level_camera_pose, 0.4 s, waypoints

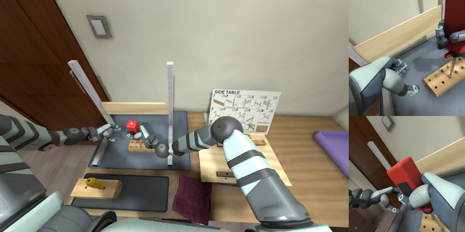R -222 485 314, -100 9 -3, -3 -3 100, 6, tips 17 28 100, 17 50 102, 4 43 101, -10 50 101. L -305 556 340, 47 88 1, -6 4 -100, 45, tips 12 -10 104, 17 -68 105, 3 -68 105, -11 -69 102. Base. Head 6 48. Camera 698, 1 75 66, 100 -2 0
R445621329400509497497497600006t500500500i500500500m500500500r500500500 L424639335547588501494504400045t500500500i500500500m500500500r500500500 B500500500 E500500

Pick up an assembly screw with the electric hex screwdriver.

R444623329400510497497497600000t504534481i500477489m500496498r500495498
